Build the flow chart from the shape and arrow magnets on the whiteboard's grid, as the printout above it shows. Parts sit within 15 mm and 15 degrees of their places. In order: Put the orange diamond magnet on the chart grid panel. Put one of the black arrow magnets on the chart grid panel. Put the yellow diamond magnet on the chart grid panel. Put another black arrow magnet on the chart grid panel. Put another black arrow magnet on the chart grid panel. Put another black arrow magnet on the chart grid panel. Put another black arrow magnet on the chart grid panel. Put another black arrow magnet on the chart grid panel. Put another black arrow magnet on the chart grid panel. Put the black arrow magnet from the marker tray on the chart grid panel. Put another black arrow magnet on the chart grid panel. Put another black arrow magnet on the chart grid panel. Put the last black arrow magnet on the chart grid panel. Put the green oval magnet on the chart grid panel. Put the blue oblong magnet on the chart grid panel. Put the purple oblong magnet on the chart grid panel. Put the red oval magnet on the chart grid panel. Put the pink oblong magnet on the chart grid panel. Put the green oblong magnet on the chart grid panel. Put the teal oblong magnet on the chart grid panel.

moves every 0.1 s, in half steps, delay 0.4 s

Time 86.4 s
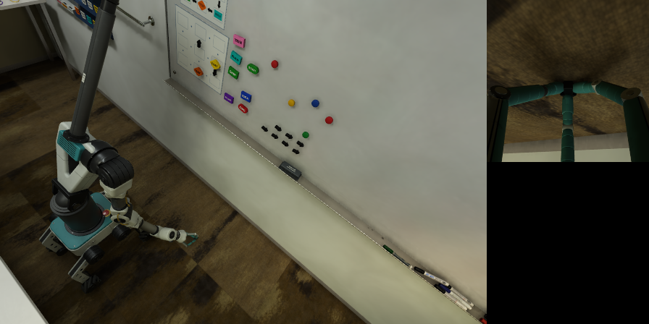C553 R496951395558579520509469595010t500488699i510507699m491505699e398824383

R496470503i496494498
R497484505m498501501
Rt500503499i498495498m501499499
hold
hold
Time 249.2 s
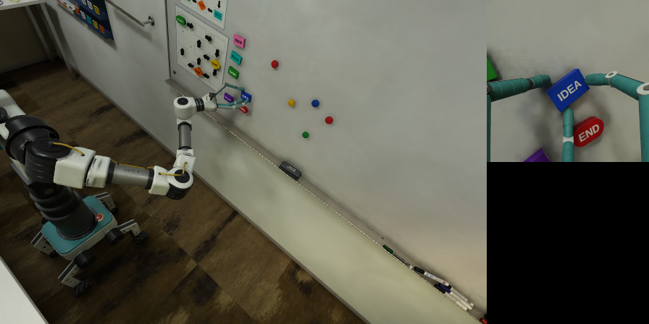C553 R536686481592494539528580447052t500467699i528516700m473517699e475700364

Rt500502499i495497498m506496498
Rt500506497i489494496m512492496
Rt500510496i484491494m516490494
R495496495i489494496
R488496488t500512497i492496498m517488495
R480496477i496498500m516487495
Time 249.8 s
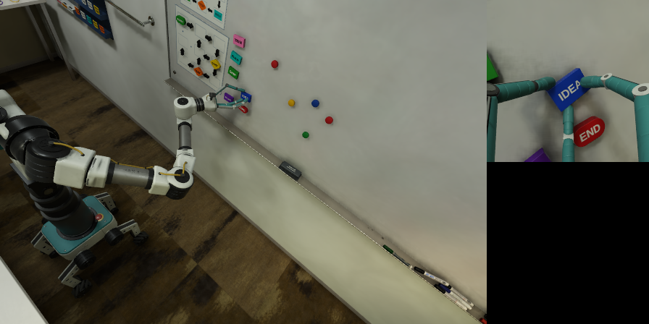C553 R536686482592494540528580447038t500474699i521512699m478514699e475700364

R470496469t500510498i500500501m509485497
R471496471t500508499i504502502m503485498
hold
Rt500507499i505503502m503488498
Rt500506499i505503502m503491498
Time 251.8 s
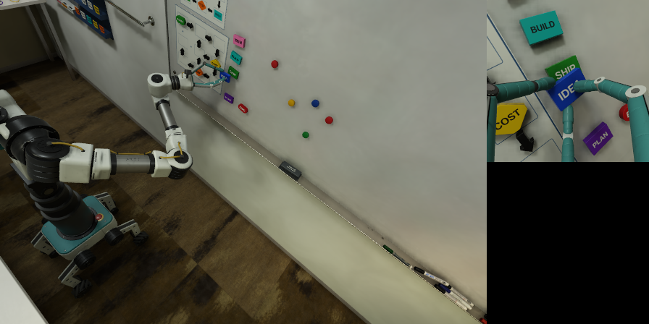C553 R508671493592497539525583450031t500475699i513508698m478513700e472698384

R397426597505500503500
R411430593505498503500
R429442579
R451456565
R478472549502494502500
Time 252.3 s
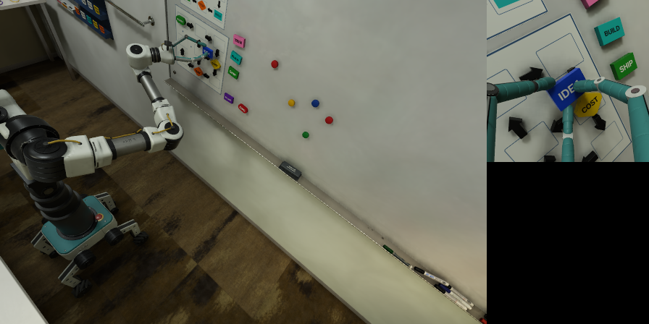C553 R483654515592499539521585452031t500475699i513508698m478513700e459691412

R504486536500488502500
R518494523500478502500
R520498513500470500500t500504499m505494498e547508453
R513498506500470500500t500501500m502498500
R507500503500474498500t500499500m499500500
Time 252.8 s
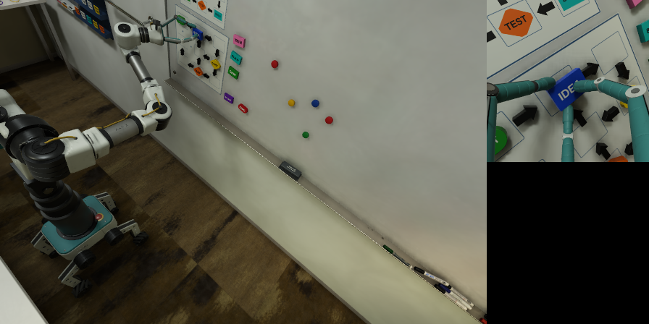C553 R472645529592500540520587454031t500475699i513508698m478513700e446682428

R495498505500478498500i501501500m499500500
R490500512500480500500t500498500i502501501m498500500
R481500518500478500500t500497500i502501501m498501500
R474500523500476500500t500494500i506503501m495502500
R475500521500478500500t500493500i512506501m494503500
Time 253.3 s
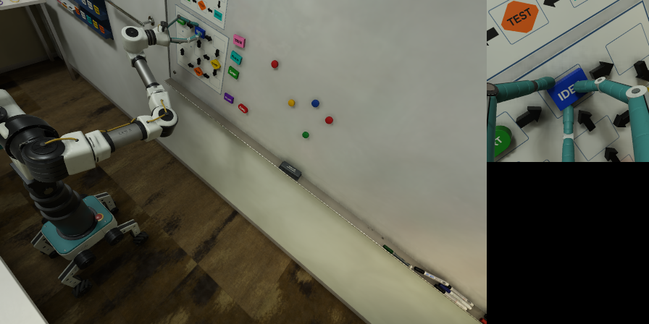C553 R475645532584500555527587458033t500474699i513508697m477514700e453683421

R484500515500482500500t500496500i512506501
Ri509505501
Ri506504501
hold
hold
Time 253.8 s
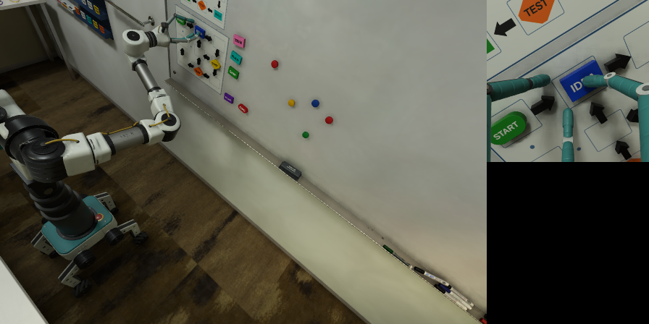C553 R470645536574500567533587463053t500466699i527516699m471517700e456684417

Ri502501502
R500500502i501500502
Ri500500502
Ri499499501
hold
R505500507i498499501
R508498511i498499501
R508496513i497498501
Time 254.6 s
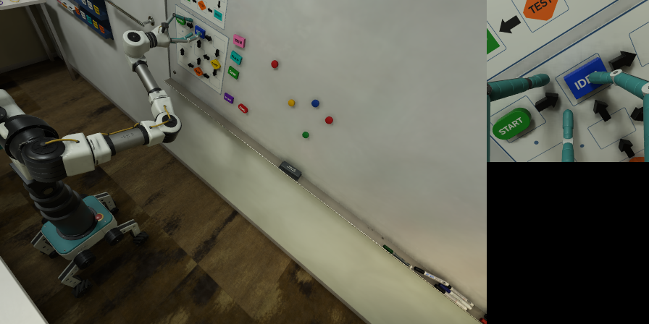C553 R469645536572500569534587464059t500465699i533519700m470518700e457685416

R485480486
R422444416i497497501
R361406342i499497501m501499500
R374432323500502498500t500501500i499499499
R452502364500508498500
R542582426498516498500
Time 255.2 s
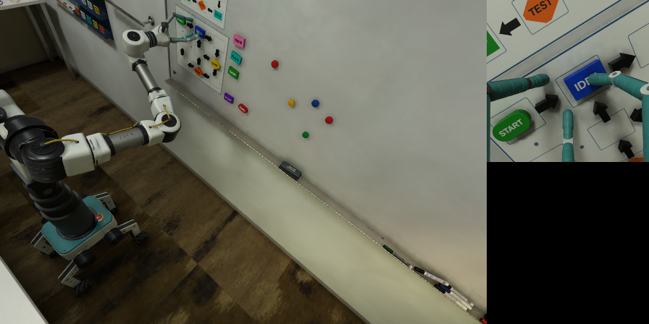C553 R470644536573500569534587464058t500465699i531520700m470518700e457684416

R586618459498518500500
R595624465498520498500
R593622465500520498500
R596626467500520498500
R596628469500518498500
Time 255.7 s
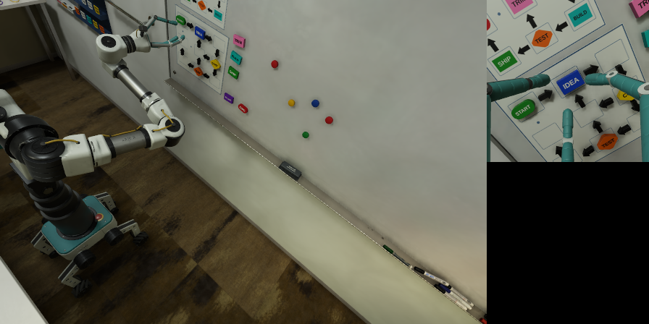C553 R458641510575500566534586463054t500466699i529516699m471517700e461684411

R596626467498518498500
R596626467498518498500
R596624467498518498500
R598624469500518498500
R594620469500518498500
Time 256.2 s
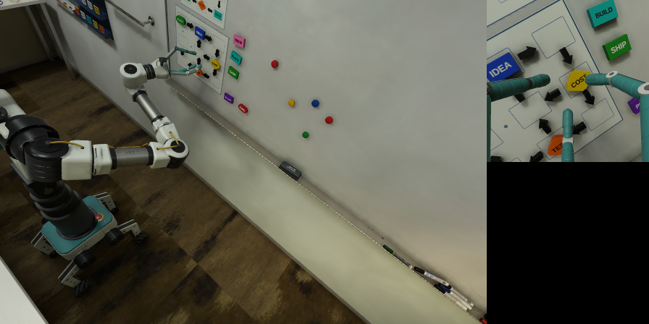C553 R477664503582499557530586459054t500466699i529516699m471517700e467698395

R586612471500516498500
R571592475500514500500
R556572482498510500500
R536546488
R517522493500504500500
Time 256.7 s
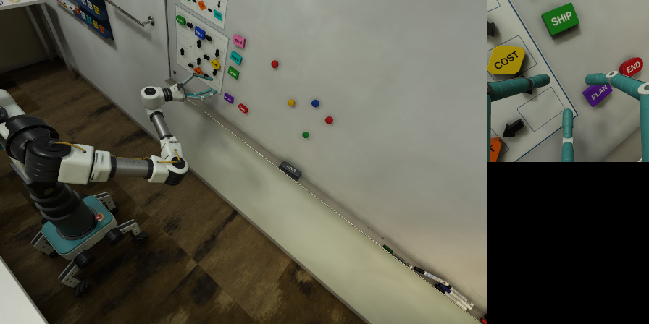C553 R500692496589498545525585454054t500466699i529516699m471517700e469708382

R504506497
hold
hold
hold
hold
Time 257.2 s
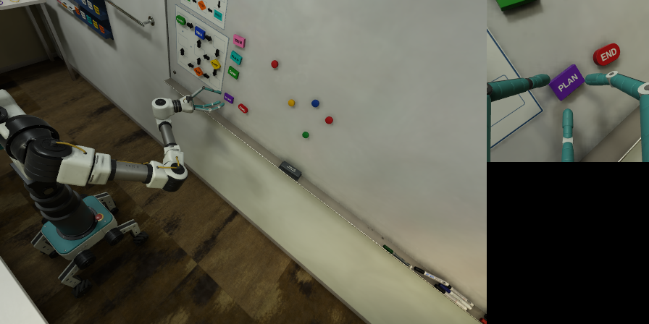C553 R510705492592499540522585452054t500466699i529516699m471517700e468712377

R518498509495500497500
R537498516495500493500
R546498520495500493500
R536498522
R521496517
R510496512
R505496507
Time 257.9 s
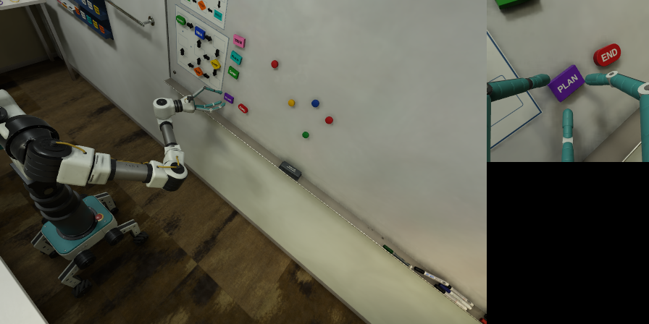C553 R511705493592498539522585452054t500466699i529516699m471517700e468712378

hold
R501496504
hold
Rt500505500i495498500m504496500
Rt500510500i491495500m509493500
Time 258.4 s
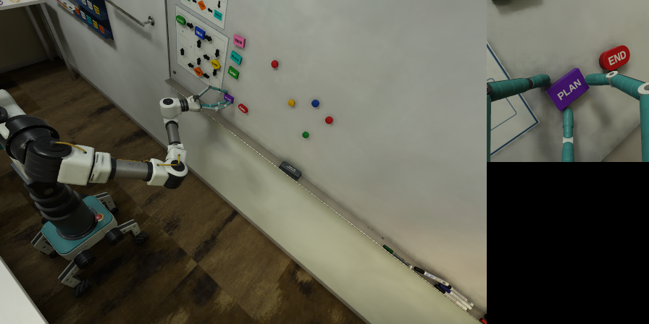C553 R517705497592497539524583450054t500466699i529516699m472517700e468711380

Rt500501500i499500500m501498500
Rt500504499i493496498m506495498
Rt500509498i488493496m512491496
Rt500513497i484490495m517489495
R495496495t500511497i490494497
R490496488t500513497i493496498m517487494
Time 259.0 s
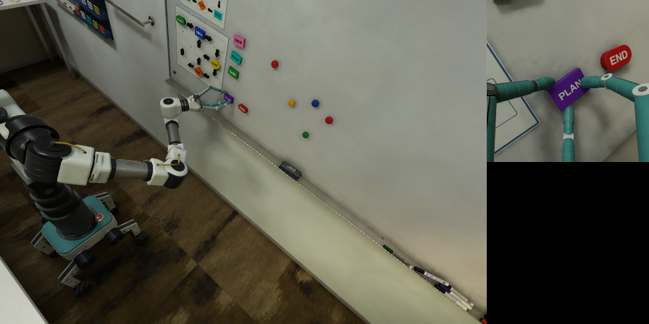C553 R518705497592497540525583450039t500474699i523513699m478514700e468711380

R480496477
R470496469t500511498i500500501m509485496
R471496471t500508498i505503502m504484497
R480498479
R488498490t500507498i505503502m503487498
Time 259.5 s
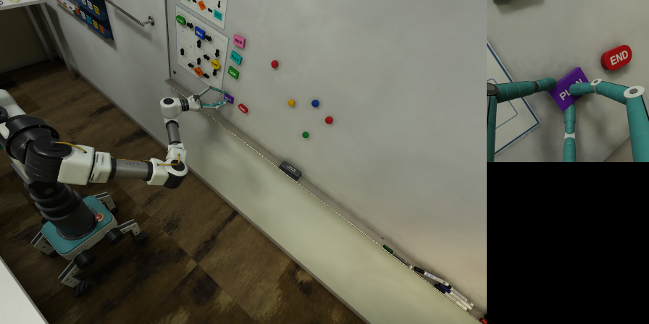C553 R518705497592497539524583450024t500476698i507504694m483516699e468711380

Rt500506499i505503502m503490499
Rm504490498
Rm506490497
Rm507491497
hold
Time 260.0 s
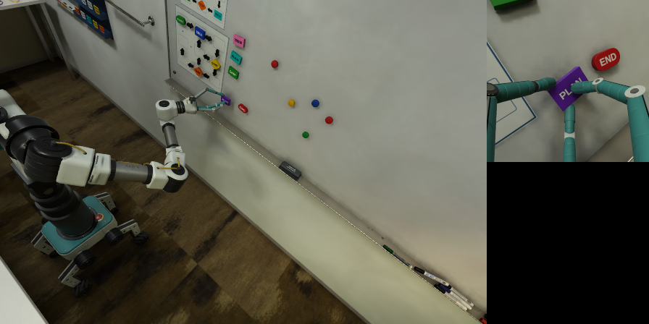C553 R513705492592497540525583450028t500475699i511506696m480514699e468712376

hold
hold
R498498500
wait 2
R486472502
R475442508500500502500e507478517
R456398518
R444368526503500504500
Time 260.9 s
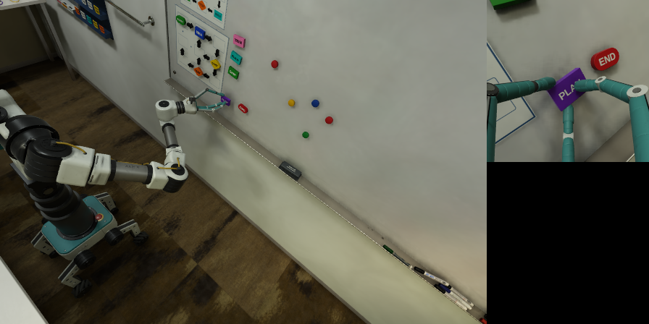C553 R514705492592497539524583450032t500475699i514508697m478513699e468712376

R439350535503500504500
R440342539505500503500
R443340544505500503500
R447340546505500503500
R454348549503500504500
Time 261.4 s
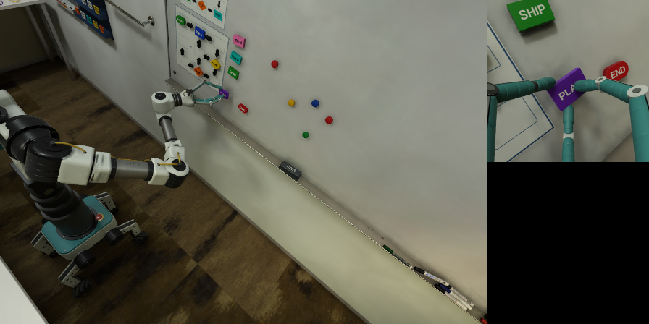C553 R509693494592497540524584451032t500475699i514508697m478513699e469708381

R460360550503500504500
R469386546
R481412540502498502500
R498446533502494500500
R513470528502488500500
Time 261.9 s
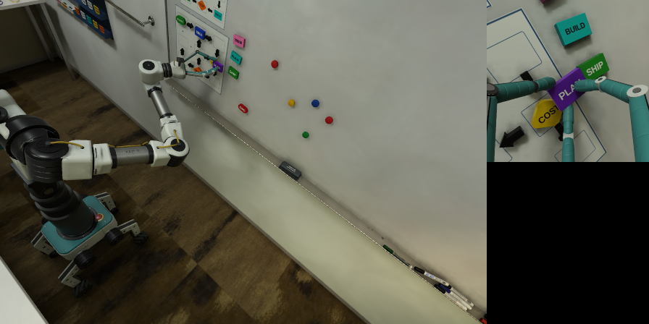C553 R499665502592499539521586453032t500475699i514508697m478513699e467695399

R522490521500478500500
R522496512500470500500t500504499m505494498
R515498505500470500500t500501500m502498500
R505498503500474500500t500499500m499500500
R495500505500478500500i501501500
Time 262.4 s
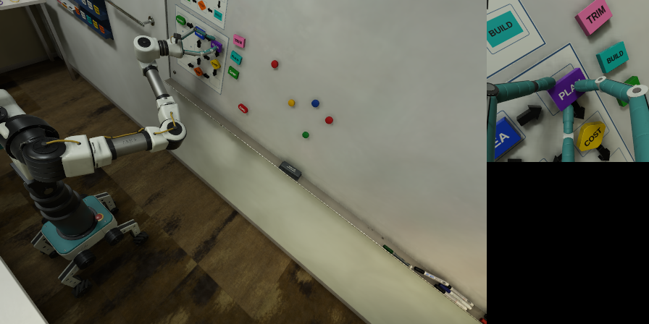C553 R495645511591500542521586454032t500475699i514508697m478513699e463686408

R488500512500480500500t500498500i502501501m498500500
R479500518500478500500t500497500i502501501m498500500
R474500523500476500500t500494500i506503501m495502500
R475500521500478500500t500494500i510506501m494503500
R484500515500482500500i511506501m495502500
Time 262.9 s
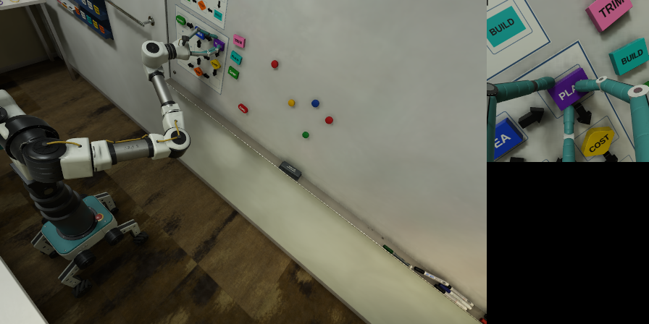C553 R498645514582500557528587459035t500473699i515509697m477515700e468687399

R491500508i509505501
Ri506503502
hold
hold
hold
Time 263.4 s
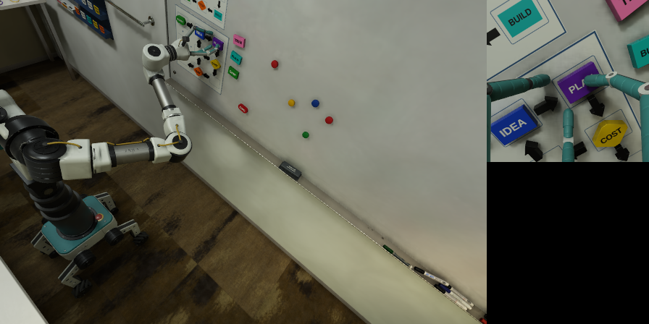C553 R493645517574500568534587463054t500466699i529516698m471518700e470688395

Ri500501502
Ri500500502
Ri499500501
Ri499499501
R503500506i499499501
R506502509i499499501
R510500510i498499501
R510498510
R482478477i498498501
R419440407
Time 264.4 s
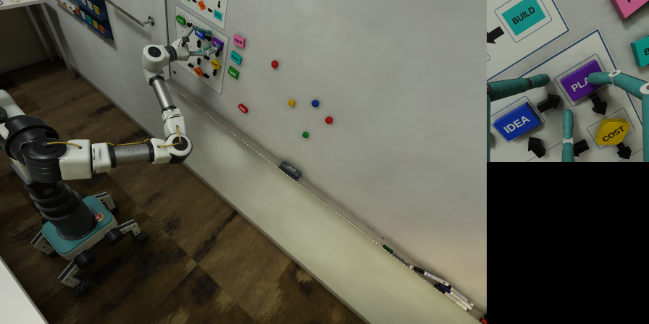C553 R492645517572500569534587464057t500466699i532519700m470517700e470688394

R358406336t500501500i499498500m502499499
R378438326502502500500t500502500i496498499m504498499
R456510374500508502500t500506499i490495497m509495498
R542586436501514506500t500500501i499499499m500500501
R583618465501516506500t500500501i502501501m498501501
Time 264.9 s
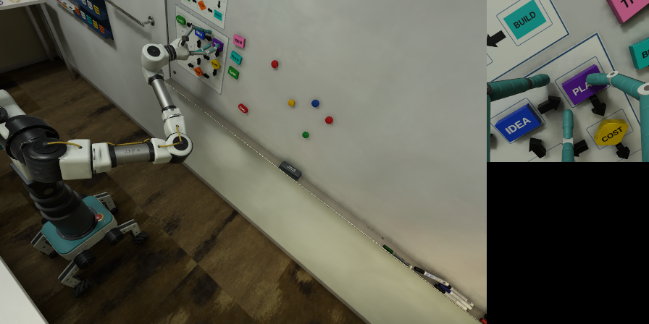C553 R492644516572500569534587464056t500466699i530518700m470517700e471687393

R590622470503518506500
R590622470503518504500
R591624474503518506500
R591624474503516506500
R591624474503516506500
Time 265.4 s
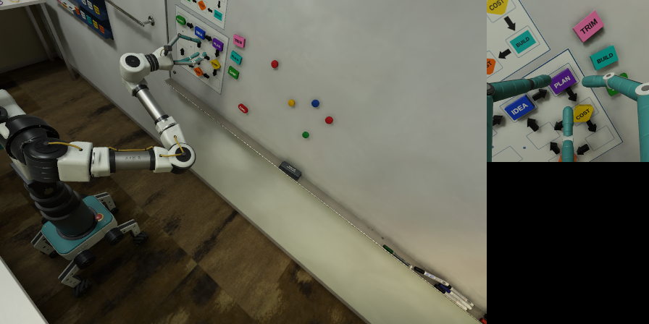C553 R483644490575501566531588463048t500468700i526515699m474515700e475690381

R591624472503516504500
R591624474503516504500
R591622474503516504500
R587616475503516504500
R579608476503516504500
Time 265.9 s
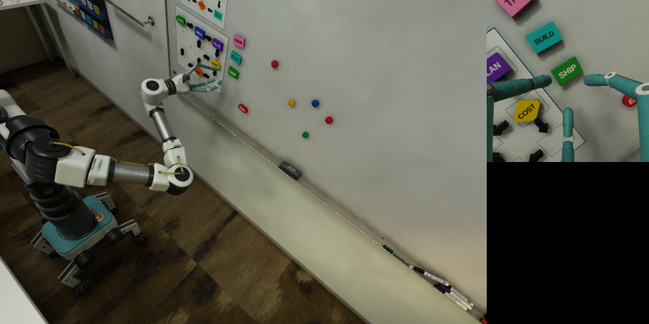C553 R503670484582503556523590462049t500469700i527516700m473516700e475701366

R566588480503512504500e493518481
R552568485500510502500
R532542488500506502500
hold
hold
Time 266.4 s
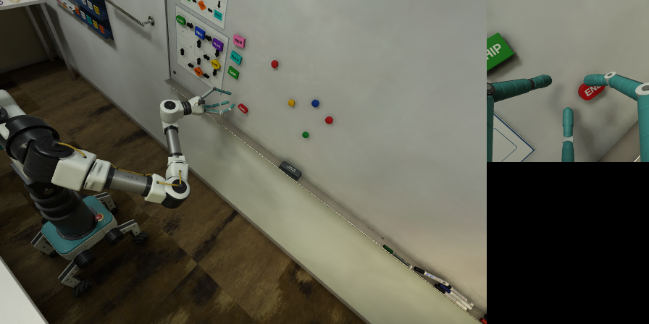C553 R522695478588504547516591462049t500469700i527516700m473516700e472709358

R498498500
hold
hold
R518498509498500498500
R537498516497500496500
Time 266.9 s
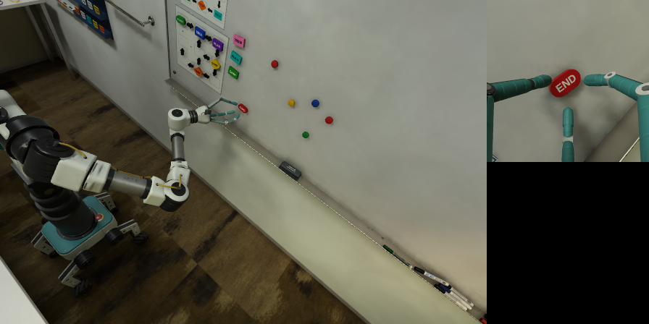C553 R529704476590505543513591462049t500469700i527516700m473516700e472711356

R544500521
R536500522
R521498517
R510496512
R505496507
R503496504
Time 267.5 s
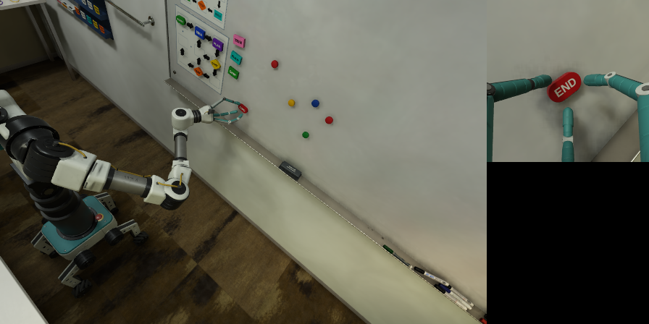C553 R534704478590504543514591460049t500469700i527516700m473516700e472710358

Rt500499500
hold
Rt500503500i497498500m502498500
Rt500508500i492495500m507495500
Rt500511500i490494500m510494500
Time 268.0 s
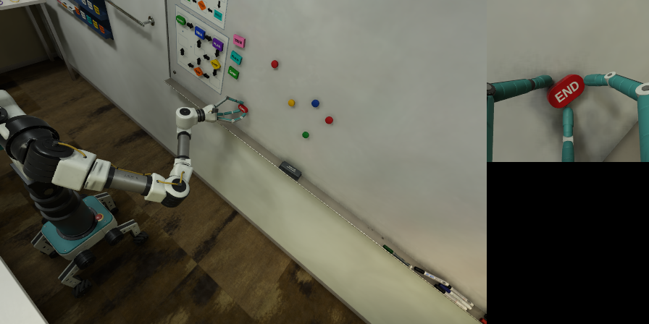C553 R537705481590504543515591461049t500470700i527516700m473516700e472710360

Rt500503499i494497498m504497499
Rt500506498i492495497m508494497
Rt500511496i487493494m515490494
Rt500507498i494497498m509494497
R491498493t500503499i504502501m503496498
R485498484t500504499i505503502m505494498
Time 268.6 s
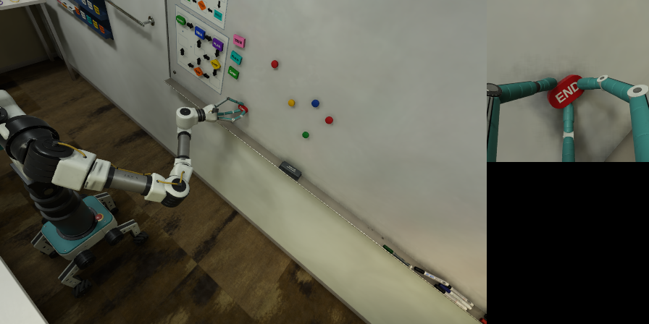C553 R537704481590504543515591461032t500477699i517510699m480513700e472710360

R475496472t500503500i504502502m503495499
R470494467
R473496474i501501500
Rt500506499i498499500m506493499
Rm506493498
